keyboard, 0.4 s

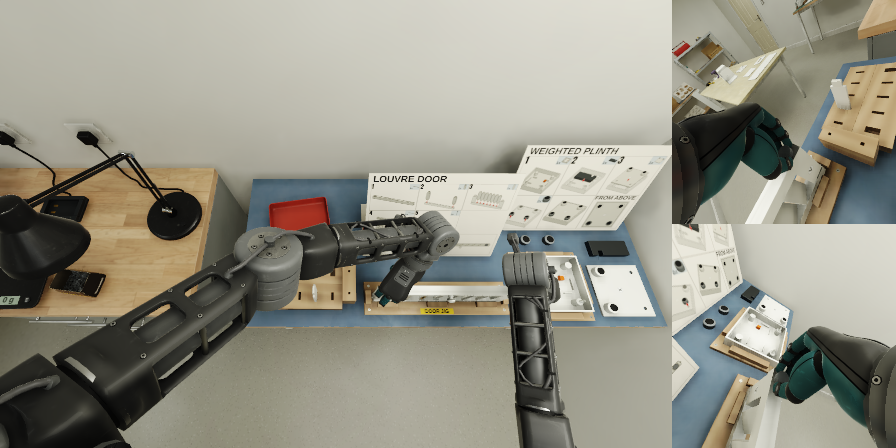R 480 762 140, 0 100 0, 99 0 -15, 14, tips 16 32 124, 23 61 124, 6 60 125, -10 41 62. L 133 762 143, 0 100 0, 58 1 82, 12, tips 14 -35 123, 24 -62 124, 6 -62 124, -10 -40 62. Base. Head 16 67. Camera 1732, 0 92 39, 100 0 0

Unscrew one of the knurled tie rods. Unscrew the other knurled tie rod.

R> r1 q23 x14 thumb 0 4 -1 index 0 -2 -1 middle 0 -3 -1 ring 0 0 -3 L> q23 x12 thumb -1 12 10 index 2 -9 4 middle 0 -7 4 ring 0 0 -2
